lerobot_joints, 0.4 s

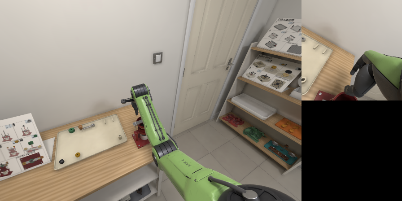R joints 44 6 81 -89 6, 674 -219 1069, -3 -1 -100, 99 -16 -3, 20, tips 15 23 124, 15 71 126, 7 44 74, -10 40 66. Torso joints 812. Base. Camera 127 -40 1581, 71 -36 -61, -46 -89 0
{"j1.pos": 43.6, "j2.pos": 6.2, "j3.pos": 80.7, "j4.pos": -89.3, "j5.pos": 6.1, "grip.pos": 20, "thumb_x.pos": 14.9, "thumb_y.pos": 22.6, "thumb_z.pos": 124.1, "index_x.pos": 15.2, "index_y.pos": 70.7, "index_z.pos": 125.6, "middle_x.pos": 6.6, "middle_y.pos": 43.8, "middle_z.pos": 74.3, "ring_x.pos": -10.0, "ring_y.pos": 40.2, "ring_z.pos": 65.8, "t1.pos": 812.1, "forward.pos": 0.0, "left.pos": 0.0, "turn_left.pos": 0.0}

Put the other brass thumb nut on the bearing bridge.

{"j1.pos": 40.9, "j2.pos": -0.4, "j3.pos": 70.6, "j4.pos": -75.5, "j5.pos": -1.4, "grip.pos": 21, "thumb_x.pos": 15.6, "thumb_y.pos": 22.7, "thumb_z.pos": 124.1, "index_x.pos": 15.9, "index_y.pos": 71.1, "index_z.pos": 125.6, "middle_x.pos": 6.6, "middle_y.pos": 43.7, "middle_z.pos": 74.4, "ring_x.pos": -10.0, "ring_y.pos": 40.1, "ring_z.pos": 65.8, "t1.pos": 812.1, "forward.pos": 0.0, "left.pos": 0.0, "turn_left.pos": 0.0}
